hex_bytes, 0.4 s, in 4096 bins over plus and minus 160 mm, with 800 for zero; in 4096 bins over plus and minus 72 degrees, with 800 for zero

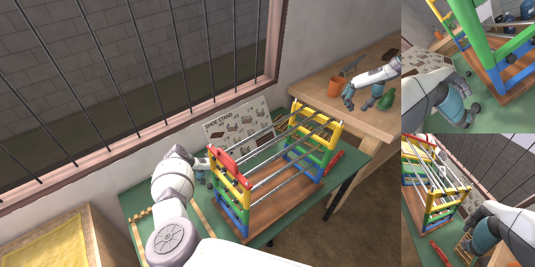R 553 553 678, 5 100 -3, -86 6 50, 20, tips 21 38 153, 34 78 154, 9 78 154. L -72 851 596, -1 100 0, -89 0 -45, 38, tips 21 -29 154, 33 -87 155, 9 -87 155. Base. Camera 918, -9 67 74, 99 13 0

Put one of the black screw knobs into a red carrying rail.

7A47F6CAD7B780C918D57800800800800800800800800800800800800804805801ADA800800800800800800800800800800800800
